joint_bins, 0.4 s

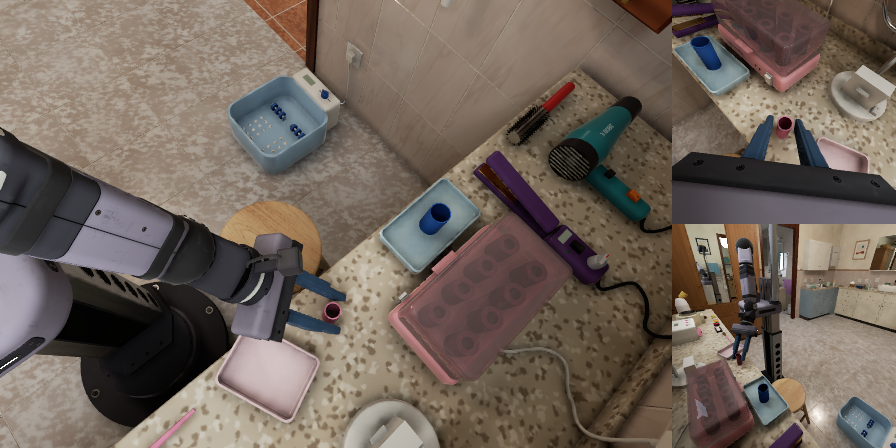R joints -66 37 124 43 -26 160, 341 421 43, 51 41 -75, 63 -78 0, 39. Torso joints 832. Camera 371 328 637, -22 30 -93, 65 75 9

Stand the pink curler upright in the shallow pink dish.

129 131 125 126 128 129 78 128
